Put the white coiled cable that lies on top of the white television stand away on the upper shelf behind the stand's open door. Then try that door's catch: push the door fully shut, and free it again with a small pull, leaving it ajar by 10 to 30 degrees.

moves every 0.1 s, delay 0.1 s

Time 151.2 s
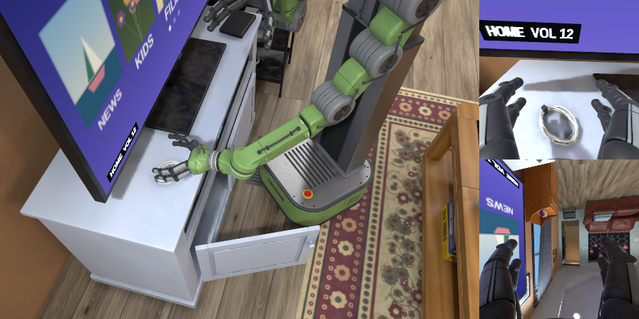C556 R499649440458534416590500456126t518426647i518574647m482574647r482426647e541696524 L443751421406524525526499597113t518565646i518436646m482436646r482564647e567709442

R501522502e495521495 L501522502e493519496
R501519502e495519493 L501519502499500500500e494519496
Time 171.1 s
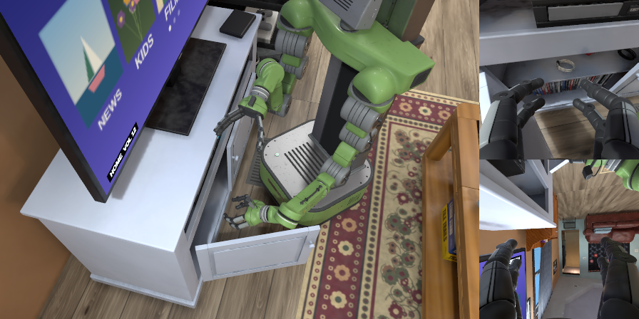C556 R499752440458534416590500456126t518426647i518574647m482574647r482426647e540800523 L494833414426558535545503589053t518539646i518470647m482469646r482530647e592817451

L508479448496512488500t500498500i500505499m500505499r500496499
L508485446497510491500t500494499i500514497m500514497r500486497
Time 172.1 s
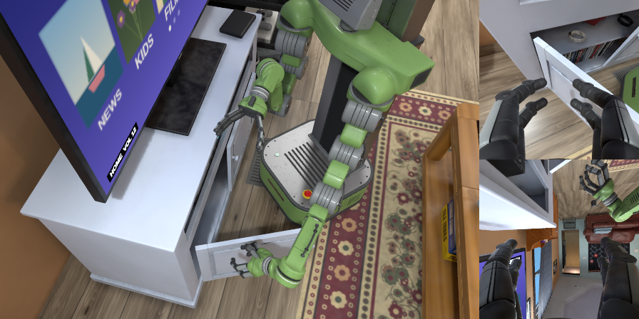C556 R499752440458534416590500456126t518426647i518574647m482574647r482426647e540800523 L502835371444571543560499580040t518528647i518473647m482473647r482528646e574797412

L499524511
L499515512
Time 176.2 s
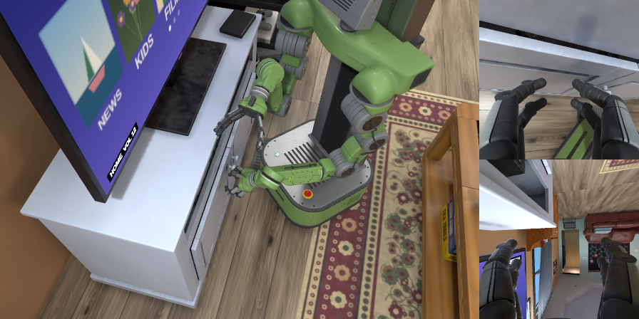C556 R499752440458534416590500456126t518426647i518574647m482574647r482426647e540800523 L494850458443574535524474593039t518527647i518472647m482472647r482528646e600817461

L515525540
L515525541
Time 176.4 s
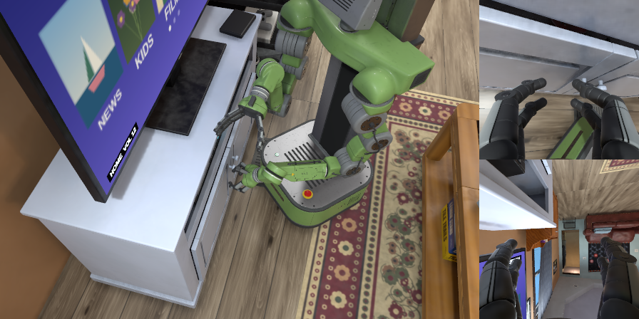C556 R499752440458534416590500456126t518426647i518574647m482574647r482426647e540800523 L497855467443574535524474593039t518527647i518472647m482472647r482528646e607818462

L514525540
L512522535
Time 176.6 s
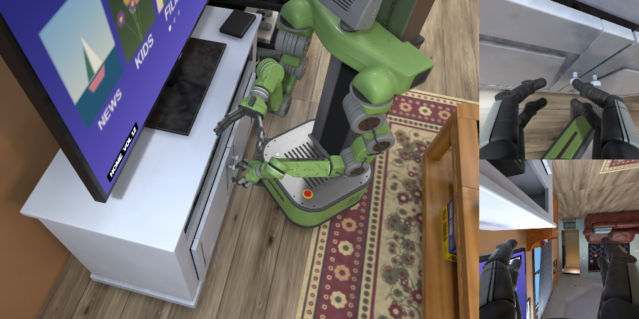C556 R499752440458534416590500456126t518426647i518574647m482574647r482426647e540800523 L500860475443574535524474594039t518527647i518472647m482472647r482528646e612818462

L510517527
L506510516
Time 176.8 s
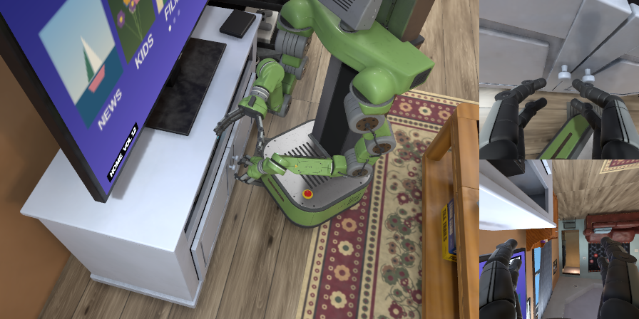C556 R499752440458534416590500456126t518426647i518574647m482574647r482426647e540800523 L502865482443574535524474594039t518527647i518472647m482472647r482528646e615818461

hold
L500501501
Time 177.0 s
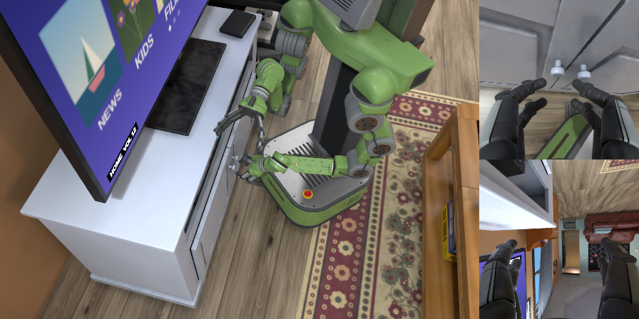C556 R499752440458534416590500456126t518426647i518574647m482574647r482426647e540800523 L503866485443574535525474593039t518527647i518472647m482472647r482528646e617818460

hold
L499501501
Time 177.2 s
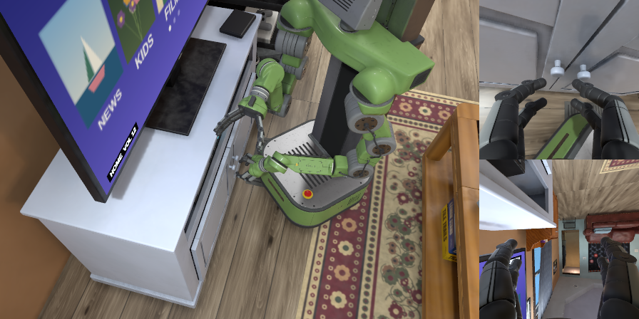C556 R499752440458534416590500456126t518426647i518574647m482574647r482426647e540800523 L503866485443574536525474593039t518527647i518472647m482472647r482528646e617818460

L494503503
L489505504
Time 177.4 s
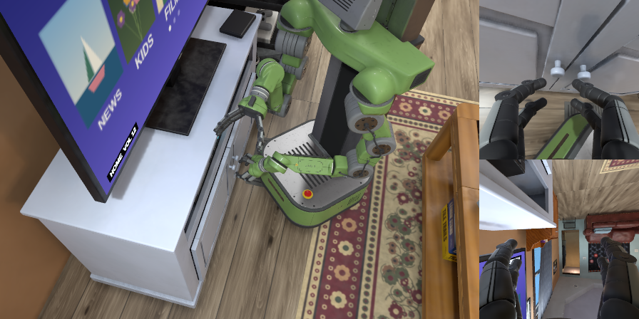C556 R499752440458534416590500456126t518426647i518574647m482574647r482426647e540800523 L503866485443574536525474593039t518527647i518472647m482472647r482528646e616818460

L486506504
L487506504
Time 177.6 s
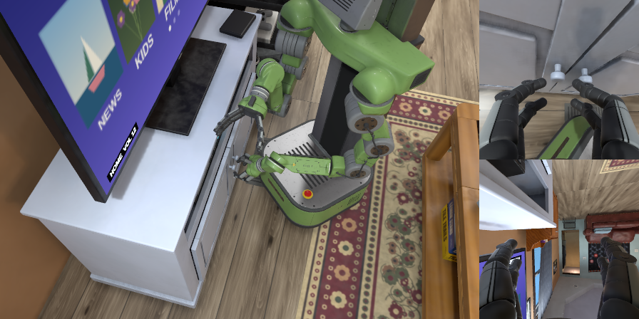C556 R499752440458534416590500456126t518426647i518574647m482574647r482426647e540800523 L500868486443574536525474593039t518527647i518472647m482472647r482528646e614818460

L492504503
hold
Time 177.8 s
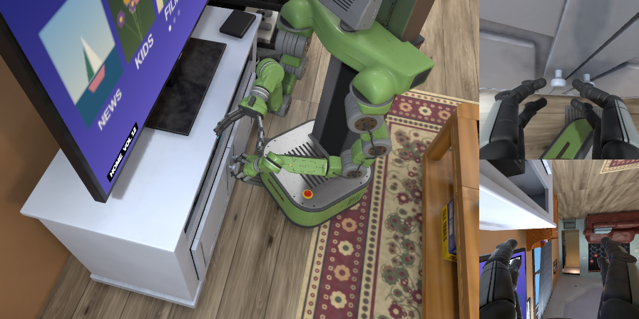C556 R499752440458534416590500456126t518426647i518574647m482574647r482426647e540800523 L497869486443574536525474593039t518527647i518472647m482472647r482528646e611819460

hold
Lt500497500i500503500m500503500r500497500
Lt500492500i500509500m500509500r500492500
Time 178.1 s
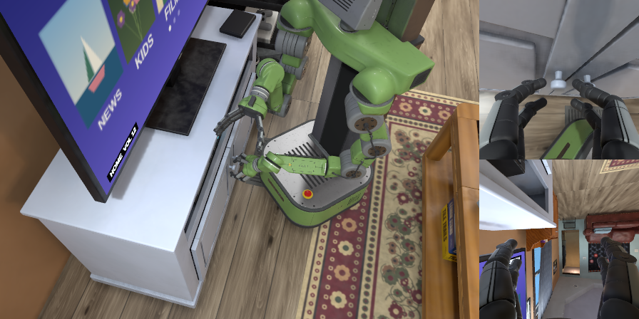C556 R499752440458534416590500456126t518426647i518574647m482574647r482426647e540800523 L497869486443574536525474593039t518527647i518472647m482472647r482528646e610819460

Lt500488500i500512500m500512500r500488500
Lt500489500i500512500m500512500r500488500
